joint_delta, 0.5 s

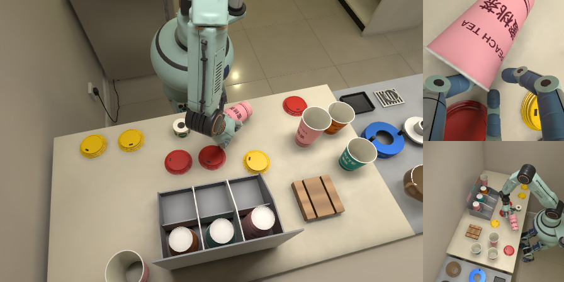R joints 32 34 120 32 47 -74, 297 -111 53, -13 47 -88, 97 24 -2, 25, tips 0 -21 146, 18 10 146, -18 10 147. Torso joints 280. Base. Camera 637 -426 823, -39 28 -88, 58 82 0

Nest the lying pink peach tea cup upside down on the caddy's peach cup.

R510490463439533532528t500482500i515509500m484509500 B500500500
